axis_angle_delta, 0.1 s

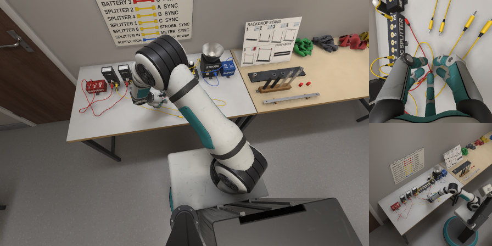R 591 226 858, 46 -38 -80, -40 72 -57, 28, tips 0 -23 146, 21 -7 146, 13 17 146, -13 17 146, -21 -7 146. Base. Camera 4 179 1659, 44 -8 -90, -17 -99 0

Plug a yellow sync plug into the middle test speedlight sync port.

position: -2.5 -2.7 -0.9; rotation: 0.51 0.35 -0.79 16.6; gripper: 3.0; thumb: 0.0 -0.1 0.0; index: 0.1 -0.1 0.0; middle: 0.1 0.1 0.0; ring: -0.1 0.1 0.0; little: -0.1 -0.1 0.0
base: 0.0 0.0 0.0
